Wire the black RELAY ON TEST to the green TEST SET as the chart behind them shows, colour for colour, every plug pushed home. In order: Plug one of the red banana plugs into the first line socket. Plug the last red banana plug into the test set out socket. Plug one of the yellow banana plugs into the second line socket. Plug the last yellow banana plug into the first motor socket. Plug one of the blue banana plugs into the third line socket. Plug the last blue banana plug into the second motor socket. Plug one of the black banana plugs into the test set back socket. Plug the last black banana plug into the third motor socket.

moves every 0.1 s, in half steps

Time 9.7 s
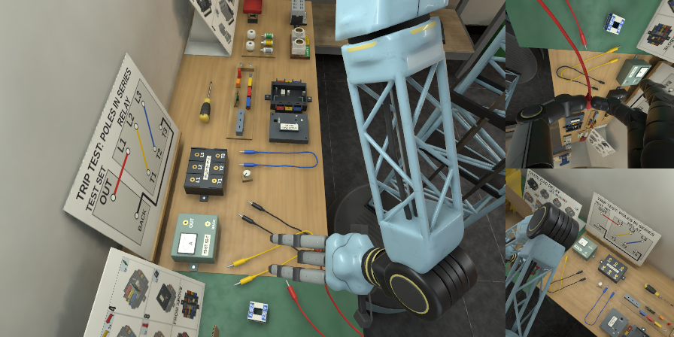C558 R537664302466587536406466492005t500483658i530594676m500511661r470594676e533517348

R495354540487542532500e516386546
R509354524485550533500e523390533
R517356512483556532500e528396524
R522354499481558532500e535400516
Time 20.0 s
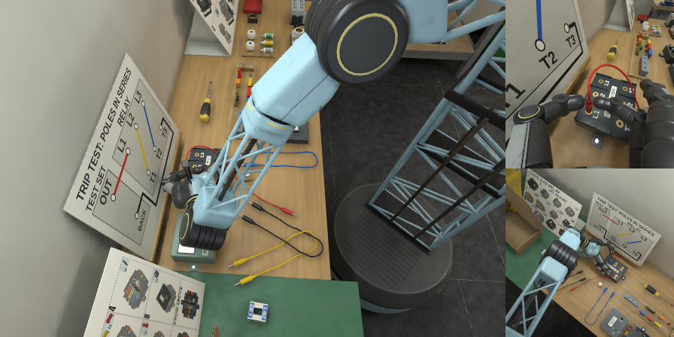C558 R458696368473550582595502530013t500480659i530595676m500516661r470600673e536570349

Ri500518490m500501499r500513493
Rt500502499i500520488m500500499r500516490
Ri500516489r500516489
Rt500502499i500515489m500497499r500514489
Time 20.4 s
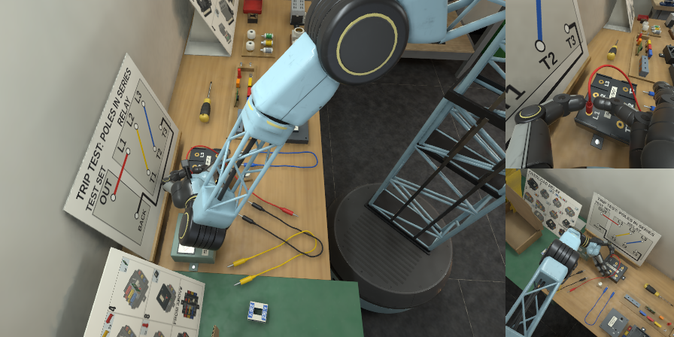C558 R458696368473550583595502530011t500481658i530614665m500516661r470616664e536570349

Rm500499499
Rt500504498i500504497m500494497r500502498
Rt500501500i500501499m500499500r500502498
Rr500501499
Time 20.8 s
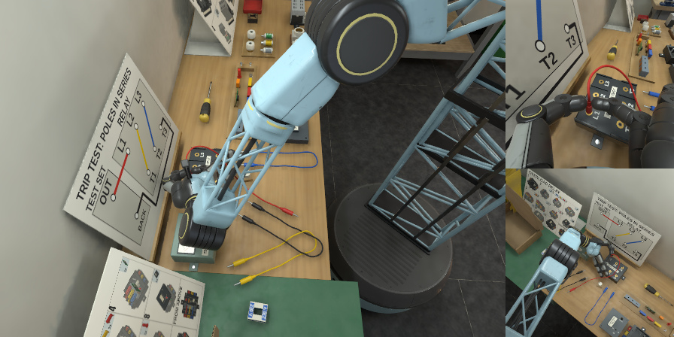C558 R458696368473550583595502530005t500484657i530623659m500512659r470623658e536570349

Rt500504498i500500499m500494497r500498502
Rt500508496i500496503m500487493r500493506
Rt500500501i500503497m500501501r500501499
Rt500502499i500505496m500496499r500501499
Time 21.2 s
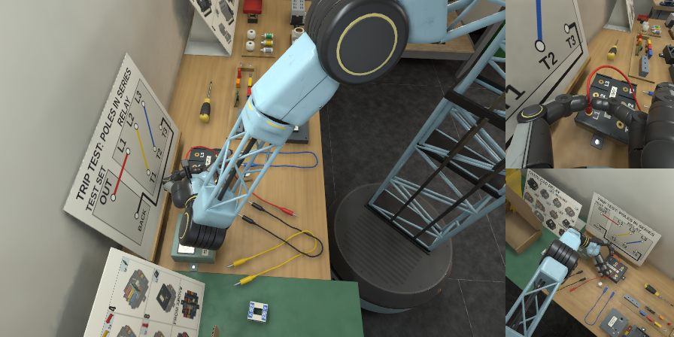C558 R458696368473550583595502530004t500485657i530617664m500512659r470620661e536570349

Rt500505498i500503498m500491496r500496503
Rt500506497i500496503m500490495r500492506
R500502500i500491507m500491495
R500504500t500505498i500492506m500493496r500492506
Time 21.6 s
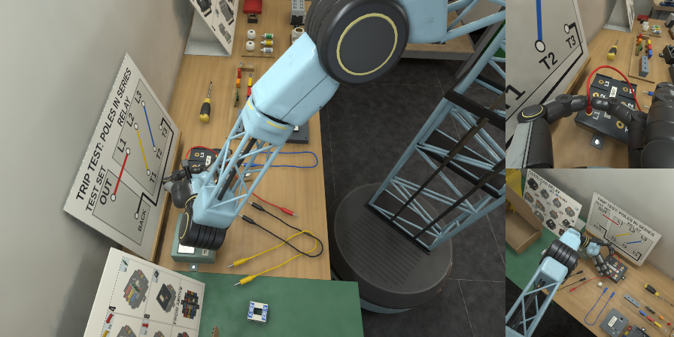C558 R458695368473549583595502530003t500485657i530614666m500511660r470616664e536570349

R502508501t500503498i500495503m500494497r500492505
R502512501t500502499m500496498r500492505
R502516501i500503498r500492505
R503518499t500501500i500508495m500497499r500496503
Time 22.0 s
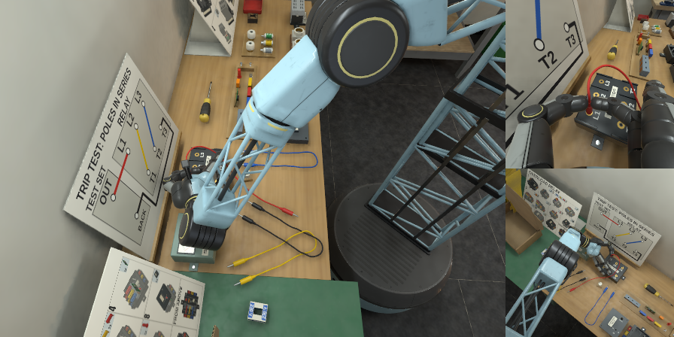C558 R458696368473549583595502530003t500485657i530605672m500511660r470607670e537571349

R503520499i500510493r500500501
R503522499t500502500r500502499
Rm500496499r500501499
Ri500499501
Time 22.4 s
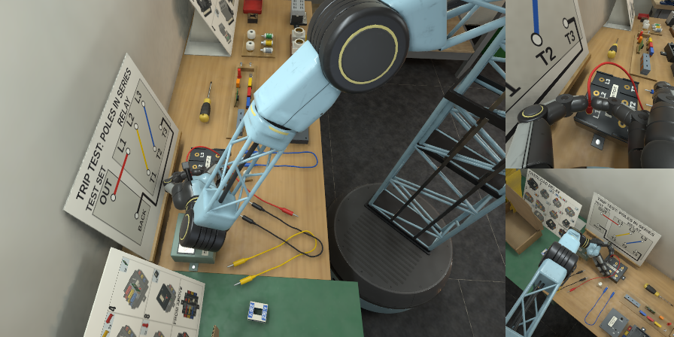C558 R458698368473549583595502530003t500485657i530614666m500512660r470607670e537573348

Ri500497502m500495498r500498501
Rr500497502
Ri500499500
Ri500498501
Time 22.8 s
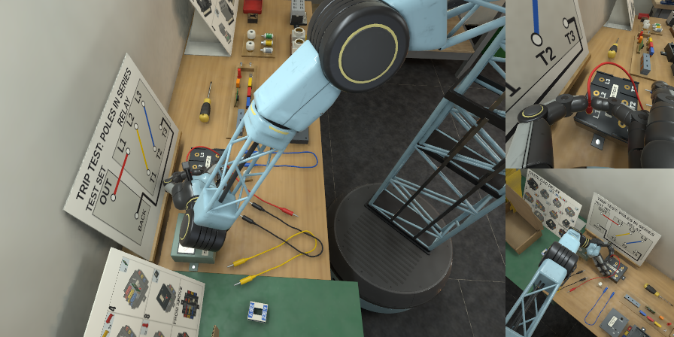C558 R458698368473550583595502530003t500485657i530611668m500512659r470606671e537573348

Ri500497502
Ri500495503
Rm500496499r500498501
R502510501t500499500i500502498m500499499r500503498
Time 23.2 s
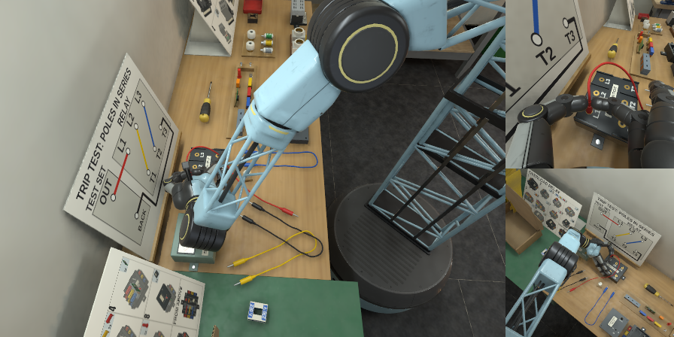C558 R458698368473550583595502530003t500485657i530607670m500512659r470606671e537573348

R500506500t500494501i500512491m500505500r500506496
R500504500t500491502i500516489m500510501r500516488
R500500500t500491502i500514489m500510501r500515488
Rt500494500r500512491
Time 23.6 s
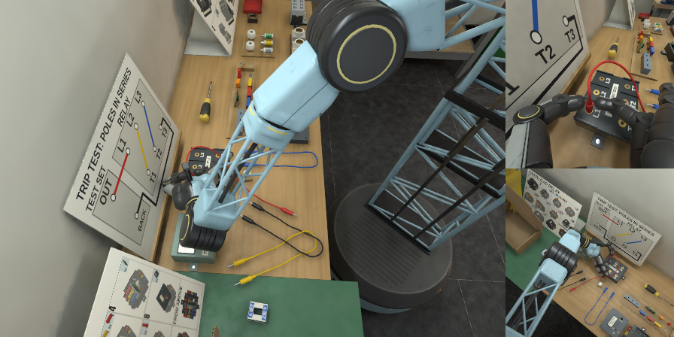C558 R458698368473550582595502530018t500479658i530621660m500520660r470619662e537573349

R500496500
Rt500499499r500502498
Rm500499500
Ri500501500m500499500r500500499
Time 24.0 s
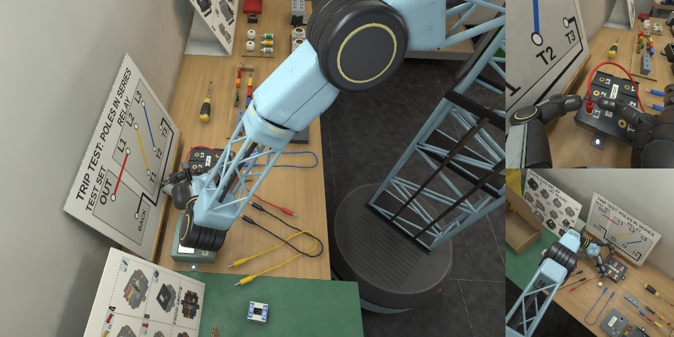C558 R458698368473550583595502530023t500476657i530624657m500522660r470622660e537573348

Rr500503497
R501496498r500503497
R504478489r500503497
R510456478
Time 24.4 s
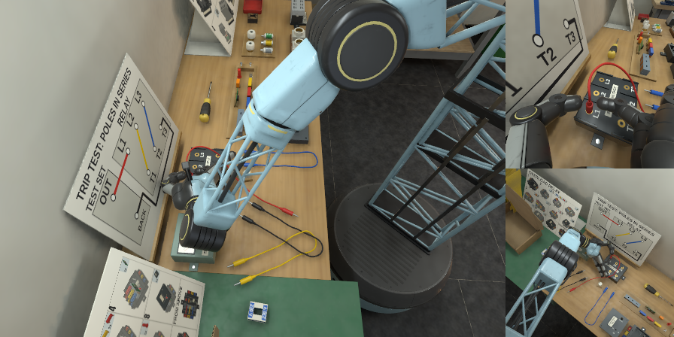C558 R458697367473549583595502530022t500476657i530625657m500521660r470619662e537571348

R518432470498498493500r500503497
R529418472496494482500r500506494
R543410479491488465500e469374561
R558414484487484451500
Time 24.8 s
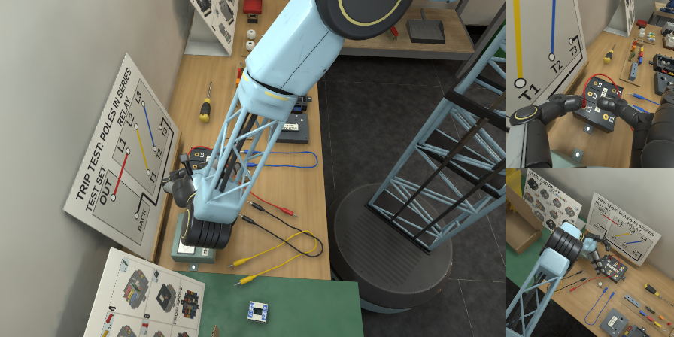C558 R464681362475555580593492535022t500476657i530625657m500521660r470618663e531549353

R570432486482482441500
R580456483478482435500
R589476481472482433500e495436578
R591484482467484434500
